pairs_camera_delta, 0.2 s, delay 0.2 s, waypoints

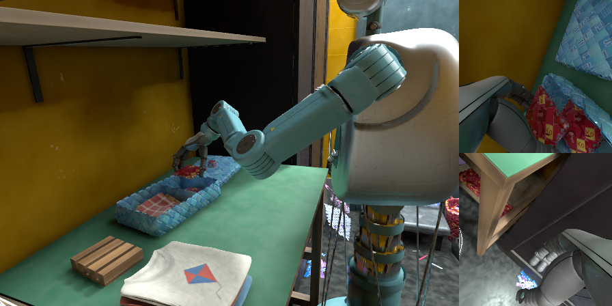R 495 98 1382, 36 92 15, -85 26 46, 42, tips 15 18 124, 21 75 126, 4 75 125. L -131 60 1038, -18 98 -5, 84 13 -53, 79, tips 15 -2 125, 21 -95 125, 4 -96 125. Base. Camera 1258, -5 -95 -30

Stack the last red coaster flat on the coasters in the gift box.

R: position x=+0 y=-1 z=+0 grip=-1 thumb thumb_x=+0 thumb_y=+0 thumb_z=+0 index index_x=+0 index_y=+0 index_z=+0 middle middle_x=+0 middle_y=+0 middle_z=+0 | L: position x=+3 y=+52 z=+16 rotation rx=+0.1 ry=-0.2 rz=-0.2 grip=-14 thumb thumb_x=+1 thumb_y=-14 thumb_z=+1 index index_x=+0 index_y=+9 index_z=+1 middle middle_x=+0 middle_y=+3 middle_z=+0 | base forward=-1 left=+0 turn_left=+0.0
